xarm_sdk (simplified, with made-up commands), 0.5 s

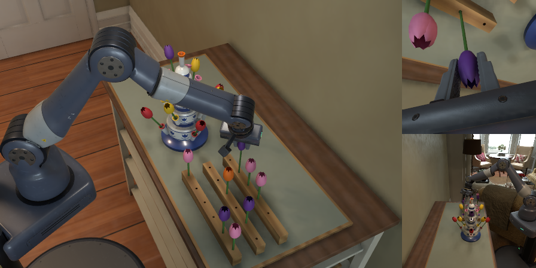R 513 -365 181, 37 17 -91, -40 92 1, 25. Base. Camera -223 -837 1075, 54 47 -70, 65 -76 0
arm.set_servo_cartesian([513.3, -364.5, 181.2, 179.3, 23.9, -156.8])
arm.set_gripper_position(190)
base.move(0.0, 0.0, 0.0)

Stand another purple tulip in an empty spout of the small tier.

arm.set_servo_cartesian([532.5, -312.5, 280.3, 177.0, 18.6, -166.0])
arm.set_gripper_position(172)
base.move(0.1, 0.2, 0.0)
